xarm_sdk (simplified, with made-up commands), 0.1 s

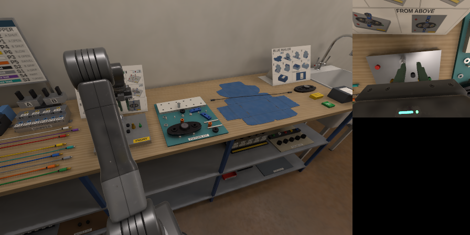R 689 -93 103, 0 0 -100, -17 -98 0, 29. Camera -91 -38 627, 69 -35 -63, -45 -89 0
arm.set_servo_cartesian([689.4, -93.5, 102.5, -179.9, -0.1, -10.0])
arm.set_gripper_position(222)

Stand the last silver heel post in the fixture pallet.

arm.set_servo_cartesian([683.3, -159.4, 110.7, -180.0, 0.0, -10.0])
arm.set_gripper_position(269)
